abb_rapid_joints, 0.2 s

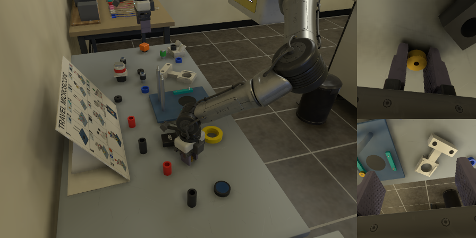R joints 80 29 -80 106 83 -97 76, 489 -84 296, 0 0 -100, 0 -100 0, 94. L joints 63 62 -104 90 75 -53 -26, 446 432 15, 0 0 -100, -87 -50 0, 24. Torso joints 389. Base. Camera 645 1016 694, -21 -74 -64, -96 27 -1
T_ROB_R: MoveAbsJ [80.0,29.0,-80.1,105.8,82.9,-97.2,75.6], vmax, fine, tool0;
T_ROB_R: g_MoveTo 94.0;
T_ROB_L: MoveAbsJ [63.2,62.0,-103.5,89.6,75.3,-53.4,-26.0], vmax, fine, tool0;
T_ROB_L: g_MoveTo 23.9;
Set_torso [388.6];
Set_base [0.0,0.0,0.0];

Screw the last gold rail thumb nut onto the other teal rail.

T_ROB_R: MoveAbsJ [80.0,29.0,-80.1,105.8,82.9,-97.2,75.7], vmax, fine, tool0;
T_ROB_L: MoveAbsJ [65.1,64.1,-102.4,92.8,75.5,-56.2,-23.7], vmax, fine, tool0;
T_ROB_L: g_MoveTo 19.8;
